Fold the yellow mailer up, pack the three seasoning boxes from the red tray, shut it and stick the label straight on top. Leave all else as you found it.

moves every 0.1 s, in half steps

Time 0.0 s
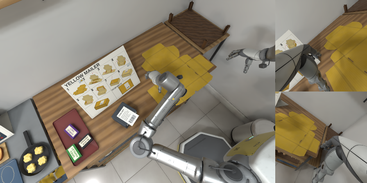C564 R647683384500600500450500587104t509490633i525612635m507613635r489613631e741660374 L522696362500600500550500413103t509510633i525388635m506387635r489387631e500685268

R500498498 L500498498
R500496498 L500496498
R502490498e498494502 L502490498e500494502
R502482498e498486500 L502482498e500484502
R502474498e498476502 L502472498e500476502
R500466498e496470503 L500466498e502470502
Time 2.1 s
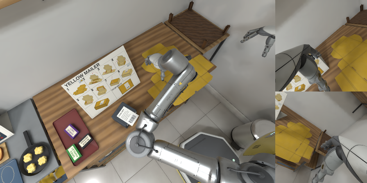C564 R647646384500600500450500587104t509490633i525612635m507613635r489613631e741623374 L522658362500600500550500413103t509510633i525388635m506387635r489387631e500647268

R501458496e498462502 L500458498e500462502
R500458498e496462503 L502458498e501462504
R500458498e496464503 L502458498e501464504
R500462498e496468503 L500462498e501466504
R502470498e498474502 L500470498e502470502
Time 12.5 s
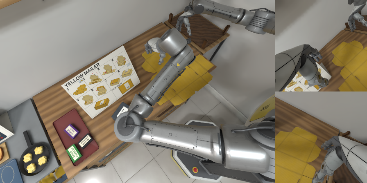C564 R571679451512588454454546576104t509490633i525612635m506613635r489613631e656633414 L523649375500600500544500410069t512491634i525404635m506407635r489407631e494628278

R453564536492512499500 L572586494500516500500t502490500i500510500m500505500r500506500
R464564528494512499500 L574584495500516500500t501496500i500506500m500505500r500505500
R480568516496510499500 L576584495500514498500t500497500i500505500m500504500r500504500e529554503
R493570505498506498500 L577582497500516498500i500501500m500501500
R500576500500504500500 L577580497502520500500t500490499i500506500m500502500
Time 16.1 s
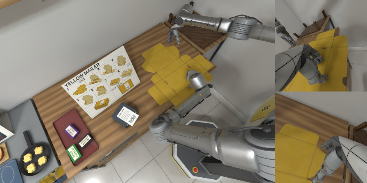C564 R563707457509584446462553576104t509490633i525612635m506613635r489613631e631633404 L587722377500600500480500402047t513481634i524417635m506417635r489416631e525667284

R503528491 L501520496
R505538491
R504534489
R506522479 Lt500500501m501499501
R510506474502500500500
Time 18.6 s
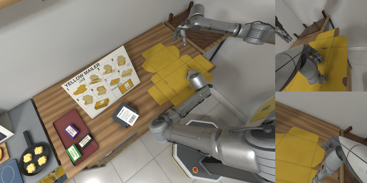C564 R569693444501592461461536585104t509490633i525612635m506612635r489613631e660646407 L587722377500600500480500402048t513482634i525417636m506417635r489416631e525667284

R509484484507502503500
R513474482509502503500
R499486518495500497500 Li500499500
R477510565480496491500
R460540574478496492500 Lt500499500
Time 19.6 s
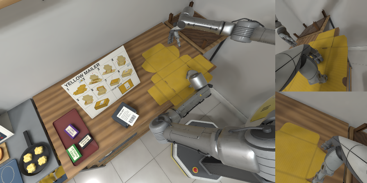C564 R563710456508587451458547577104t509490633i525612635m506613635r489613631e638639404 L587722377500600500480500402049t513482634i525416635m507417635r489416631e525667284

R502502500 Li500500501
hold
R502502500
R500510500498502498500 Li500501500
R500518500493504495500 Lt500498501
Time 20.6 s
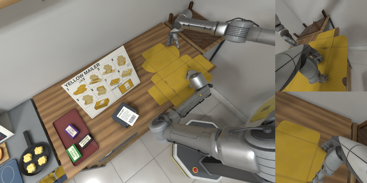C564 R563715456508585447462551577104t509490633i525612635m506611635r489613631e626634400 L587722377500600500480500402048t513481635i525416635m506416635r489416631e525667285

R509504480m500502500
R510504476m500502500 Lm500498501
R512504478498500500500 Lt500498500i500502500
R509504482
R508504486 Lt500498499m500498501
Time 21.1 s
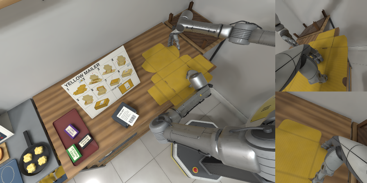C564 R564714453508585448462550577104t509490633i525612635m507617634r489613631e635640402 L587722377500600500480500402049t513482634i525417635m506417635r489416631e525667285

R507502491m500496502
R505498491m500494502 Li500502500
R505490491m500493502
R505482493m500491502
R505472493m500489502
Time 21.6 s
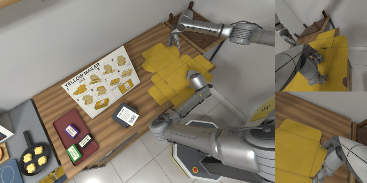C564 R564713452508585448462551577104t509490633i525612635m507620634r489613631e638640403 L587722377500600501480501402049t513482633i525417635m506417635r489416631e526667284

R507466491m500488502 L499520494t501496500
R508464486502500500500m500486502 Lt501496501
R509464484506502501500m500485502
R508476486m499484502
R505492491498500500500m499482502
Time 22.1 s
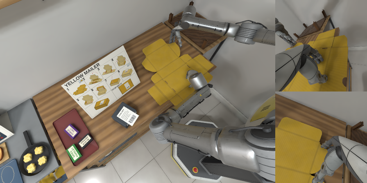C564 R565704451506587451462547579104t509490633i525612635m507619634r489613631e646642405 L587722377500600500480500402049t513482634i525417635m507417635r489416631e525667284

Rm499482502 Lt501496500
Rm499481502
R505498491498500498500m499480502
R511480482504500501500m499480502
R517460471511502504500m500479502
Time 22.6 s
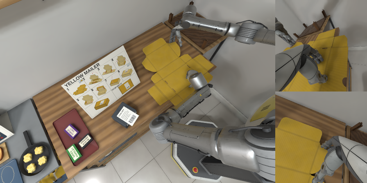C564 R565702451506588453461545580104t509490633i525612635m506617634r489613631e648643406 L587722377500600500480500402049t513482634i525417635m507417635r489416631e525667284

R524452463513504506500m500478502
R526454461511502504500m500478502 Lt501495500
R517474471506502501500m499478502
R506490485500500500500m500495501
Rm500513499
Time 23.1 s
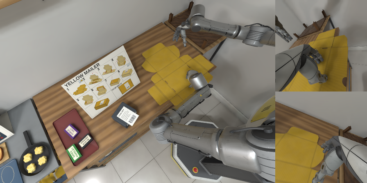C564 R569693444501593462461535585098t509490633i525612635m506596637r489613631e660648406 L587722377500600500480500402048t513481634i525417635m507416635r489416631e525667284

R500500500m500516499 Li500502500
hold
R504496497500500500500
R510484486507502503500
R513474482509502505500
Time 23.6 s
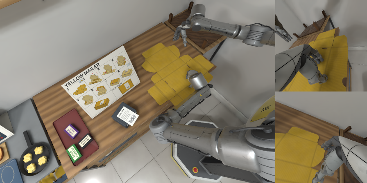C564 R569693444501592462461536585104t509490633i525612635m506612636r489613631e661649406 L587722377500600500480500402048t513481634i525417635m507417635r489416631e525667284

R497488519495500497500
R474510563480496491500
R460540574478496492500
R463566557487498494500 Li499502500
R481586530495494497500
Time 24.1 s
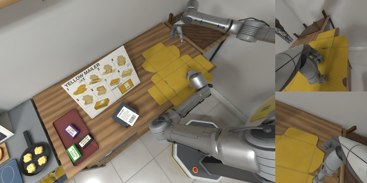C564 R565696453505588453462545581104t509490633i525612635m506612636r489613631e645640407 L587722377500600500480500402048t513482634i525418635m507417635r489416631e526667284

R496588511500490500500
R502560502502492502500
R502524500
hold
hold
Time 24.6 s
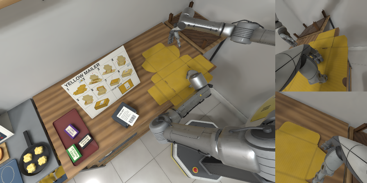C564 R564710456508587452458546578104t509490633i525612635m506612636r489613631e638640404 L587722377500600500480500402048t513481634i525417635m506417635r489416631e525667284

hold
R500500500500500500500
R500506500498502498500
R498516500493504497500
R491534481487500496500e439462486
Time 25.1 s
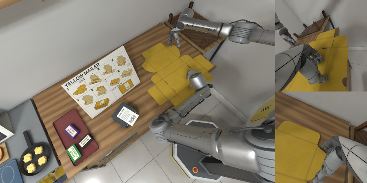C564 R563713456508586449459550577104t509490633i525612635m506612636r489613631e635639403 L587722377500600500480500402048t513482634i525417635m506417635r489416631e525667284

R494538475487500494500e427444488
R505514503495506497500e427438488
R512508512500508498500m501502501e449464488
R511508506m500504500e487494498 Li500502500
R510508490496502499500m500507500r498505499e536514520 Lm500500501
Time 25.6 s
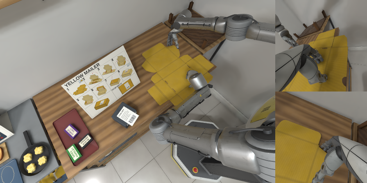C564 R562715456509585447462552577104t509490633i525612635m507607636r490609632e622628401 L587722377500600500480501402048t513480634i525417636m507416635r489416631e526667284

R513506484m500509499r498507499e569522533
R516506477498500500500r498507499e569530533
R516506475m499507499r498505499e550526518
Rr498503499 Lt501497499
Rm498501501r499500500
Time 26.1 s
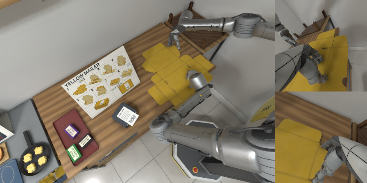C564 R564715453508586449462550578104t509490633i525612635m508617634r488617630e638632408 L587722377500600501480501402048t513482634i525418635m507417635r489416631e526667284

R507504491r500497501
R507500491m498498502r501497501 Lt501496500i501500500
R507492491m498497502
R507484493m498495502
R505472495m499494501 Lt501495501
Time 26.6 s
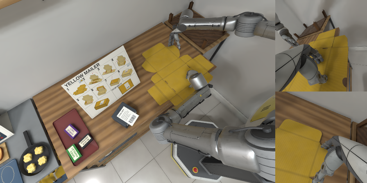C564 R564713453508585447462551577104t509490633i525612635m506619635r489614631e640632409 L587722377500600501480501402048t513482633i525418635m507417635r489416631e526667284

R505466493m499493501 Li500499501
R506462489502502502500m500491501
R507460485507502503500
R511456484511502504500m501500500 Li500499500m499499501
R515454479513502506500
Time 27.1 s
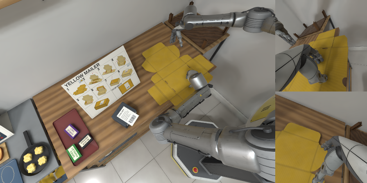C564 R566702449506588453462545581104t509490633i525612635m506611636r489614631e651629414 L587722377500600500480500402047t513481634i525418636m506417636r489416631e525667284

R518452473515502507500e565488521
R517456471513502506500 Li500498500
R511474480507502503500
Rm500501500
R500500498
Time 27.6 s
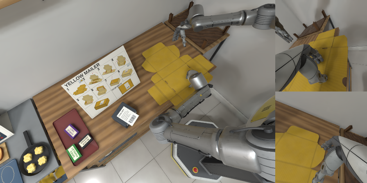C564 R569695445502592460462537585104t509490633i525612635m506612636r489614631e663628418 L587722377500600500480500402048t513481634i525418635m506417635r489416631e525667284

Lt501496499m500499501
hold
hold
hold
R498500502 Li500497500
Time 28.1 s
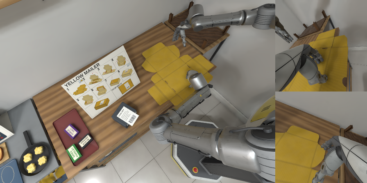C564 R569695445502592460462538585104t509490633i525612635m506613636r489614631e663627418 L587722377500600501480501402048t513482634i525418635m506417635r489416631e526667284

R497502505
Lt501496500
R498502500
hold
Lt501496501
R498502502 Li500498501
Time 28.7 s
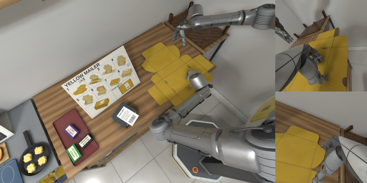C564 R568695446502592460462538584104t509490633i525612635m506613636r489614631e662628418 L587722377500600501480501402048t513482634i525417635m506417635r489416631e526667284

R488514526496496499500
R477530553491492497500
R475544553491490497500
R482552538493492497500
R493562519496496499500 Lm500499501
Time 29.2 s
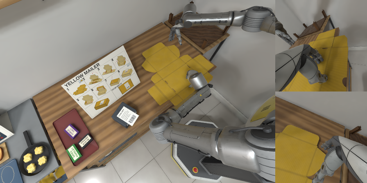C564 R564704455507588454458544579104t509490633i525612635m506613636r489614631e647628413 L587722377500600500480500402048t513481634i525417636m506417636r489416631e525667284

R499566508500498500500 Li500499500
R502560500
R502546498
R503526491
R506510485 Lt501496499
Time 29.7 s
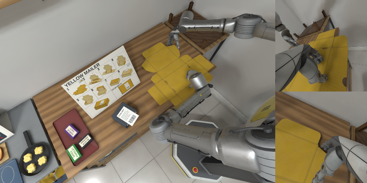C564 R564716456507589454457544579104t509490633i525612635m506611635r489613632e640633408 L587722377500600500480500402048t513481634i525416636m506417636r489416631e526667284

R508510478m501502500
R508508478 Li501500500
R507500483
R506490487m500499501e508490509
R506476489i500497501m500497501 Lm500499501
